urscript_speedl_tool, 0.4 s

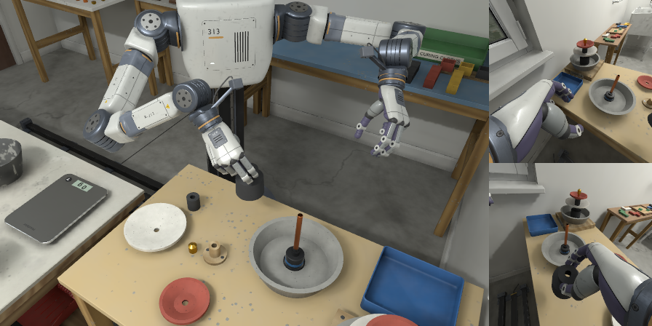R 9 606 713, 46 88 13, 27 1 -96, 36, tips 15 19 124, 24 70 125, 7 71 125, -10 42 56, -22 42 51. L 294 540 735, -46 87 -18, -35 0 94, 60, tips 15 -10 124, 23 -84 126, 6 -84 125, -10 -40 66, -21 -38 60. Base. Camera 782, 0 63 77, 100 0 0

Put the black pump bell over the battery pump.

speedl(in_tool([0.118, 0.168, -0.090, -0.09, 0.00, 0.16]), a=5) # right
rq_move(198) # right
set_thumb([0.000, 0.000, 0.000]) # right
set_index([0.000, 0.000, 0.000]) # right
set_middle([0.000, 0.000, 0.000]) # right
set_ring([0.000, 0.000, 0.000]) # right
set_little([0.000, 0.000, 0.000]) # right
speedl(in_tool([0.000, 0.000, 0.000, 0.00, 0.00, 0.00]), a=5) # left
rq_move(97) # left
set_thumb([0.000, 0.000, 0.000]) # left
set_index([0.000, 0.000, 0.000]) # left
set_middle([0.000, 0.000, 0.000]) # left
set_ring([0.000, 0.000, 0.000]) # left
set_little([0.000, 0.000, 0.000]) # left
set_base([0.000, 0.000, 0.000])
